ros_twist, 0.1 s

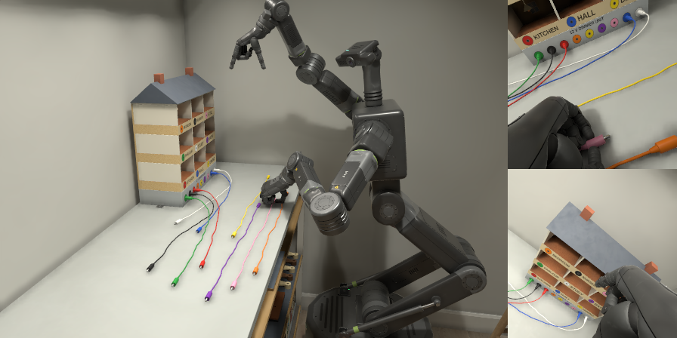R 498 83 497, -1 0 -100, 100 0 -1, 72, tips 15 -12 123, 15 106 124, 6 44 74, -10 40 66, -21 39 60. L 390 139 -4, -1 -31 -95, -100 0 1, 2, tips 18 -33 106, 18 -58 108, 6 -44 74, -10 -40 66, -22 -40 59. Base. Camera 156 1629 602, 19 -94 -30, -98 -20 -1

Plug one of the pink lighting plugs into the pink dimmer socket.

right_twist: {linear: {x: 0.000, y: 0.000, z: 0.000}, angular: {x: 0.00, y: 0.00, z: 0.00}}
right_gripper: {position: 0.072}
right_thumb: {thumb_x: 0.000, thumb_y: 0.000, thumb_z: 0.000}
right_index: {index_x: 0.000, index_y: 0.000, index_z: 0.000}
right_middle: {middle_x: 0.000, middle_y: 0.000, middle_z: 0.000}
right_ring: {ring_x: 0.000, ring_y: 0.000, ring_z: 0.000}
right_little: {little_x: 0.000, little_y: 0.000, little_z: 0.000}
left_twist: {linear: {x: 0.000, y: 0.000, z: 0.000}, angular: {x: 0.00, y: 0.00, z: 0.00}}
left_gripper: {position: 0.000}
left_thumb: {thumb_x: 0.011, thumb_y: -0.087, thumb_z: -0.064}
left_index: {index_x: 0.016, index_y: 0.074, index_z: -0.065}
left_middle: {middle_x: 0.000, middle_y: 0.000, middle_z: -0.010}
left_ring: {ring_x: 0.000, ring_y: 0.000, ring_z: -0.010}
left_little: {little_x: 0.000, little_y: 0.000, little_z: -0.010}
cmd_vel: {linear: {x: 0.000, y: 0.000}, angular: {z: 0.00}}
